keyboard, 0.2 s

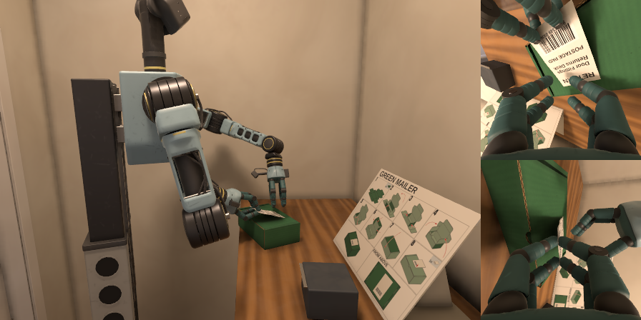R 47 363 976, 83 43 37, 39 -90 17, 0, tips 19 -10 129, 19 3 128, -19 4 128, -19 -8 129. L 135 352 1001, 5 90 -43, 5 43 90, 22, tips 18 20 131, 19 -19 131, -19 -19 131, -19 19 131. Base. Camera 1260, 0 19 98, 100 1 0

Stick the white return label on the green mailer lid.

R> d5 f2 w4 k1 e1 j3 L> f5
